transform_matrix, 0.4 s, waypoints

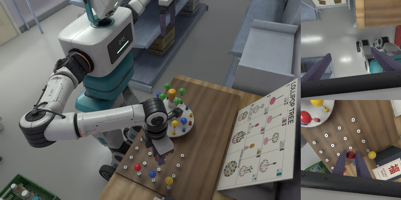R 453 -351 118, 1 0 -100, 77 -64 1, 26. L 250 299 259, 0 0 -100, 0 -100 0, 128. Base. Camera 612 -690 823, -31 61 -73, 92 40 -6
right matrix: 0.638 0.770 0.012 0.453 0.770 -0.638 0.002 -0.351 0.009 0.008 -1.000 0.118; gripper: 0.026
left matrix: 1.000 0.000 0.000 0.250 0.000 -1.000 0.000 0.299 0.000 0.000 -1.000 0.259; gripper: 0.128
base: 0.000 0.000 0.000

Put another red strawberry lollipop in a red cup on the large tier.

right matrix: 0.511 0.859 0.007 0.491 0.859 -0.511 0.003 -0.310 0.007 0.005 -1.000 0.162; gripper: 0.020
left matrix: 1.000 0.001 0.000 0.250 0.001 -1.000 -0.001 0.299 0.000 0.001 -1.000 0.259
